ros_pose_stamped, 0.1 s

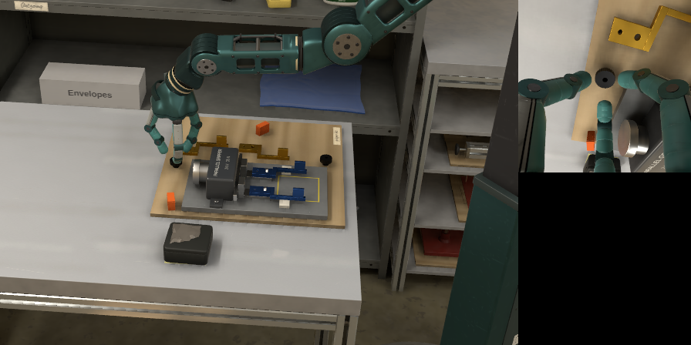R 445 432 951, 0 0 -100, -82 -57 0, 35, tips 0 -25 152, 22 13 152, -22 13 153. Base. Camera -846 1230 1925, 65 -51 -56, -60 -80 3
pose: {position: {x: 0.4454, y: 0.4323, z: 0.9511}, orientation: {x: -0.885, y: 0.465, z: 0.003, w: 0.001}}
gripper: {position: 0.0345}
thumb: {thumb_x: 0.0000, thumb_y: -0.0254, thumb_z: 0.1523}
index: {index_x: 0.0223, index_y: 0.0128, index_z: 0.1523}
middle: {middle_x: -0.0222, middle_y: 0.0128, middle_z: 0.1526}
base: {forward: 0.0000, left: 0.0000, turn_left: 0.000}

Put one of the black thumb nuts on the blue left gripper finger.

pose: {position: {x: 0.4449, y: 0.4310, z: 0.9390}, orientation: {x: -0.885, y: 0.465, z: 0.000, w: -0.002}}
thumb: {thumb_x: 0.0000, thumb_y: -0.0255, thumb_z: 0.1523}
index: {index_x: 0.0223, index_y: 0.0130, index_z: 0.1523}
middle: {middle_x: -0.0222, middle_y: 0.0130, middle_z: 0.1526}
base: {forward: -0.0001, left: 0.0000, turn_left: 0.000}
